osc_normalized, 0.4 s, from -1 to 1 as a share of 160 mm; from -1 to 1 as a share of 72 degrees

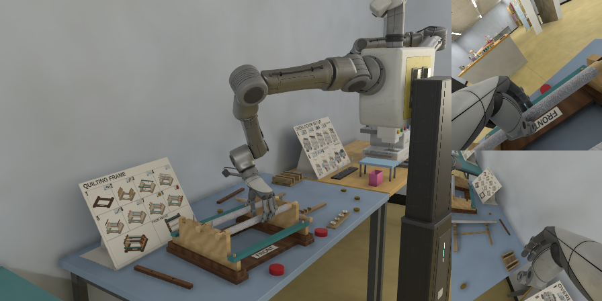R 534 -426 533, -1 0 -100, 77 64 -1, 31, tips 15 27 134, 25 74 136, 6 74 136, -11 74 131. L 300 479 146, 0 1 -100, 100 -2 0, 28, tips 14 -25 134, 25 -70 136, 6 -70 135, -12 -69 131. Base. Camera -686 1620 739, 69 -69 -22, -71 -71 -3

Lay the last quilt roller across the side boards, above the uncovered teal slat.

[0.000, 0.000, 0.000, 0.000, 0.000, 0.000, 0.41, 0.000, 0.000, 0.000, 0.000, 0.000, 0.000, 0.000, 0.000, 0.000, 0.000, 0.000, 0.000, 0.000, -0.003, -0.004, 0.000, 0.000, 0.000, 0.30, 0.001, -0.013, 0.000, 0.000, -0.015, 0.000, 0.000, -0.015, 0.000, 0.000, -0.021, 0.000, 0.000, 0.000, 0.000]
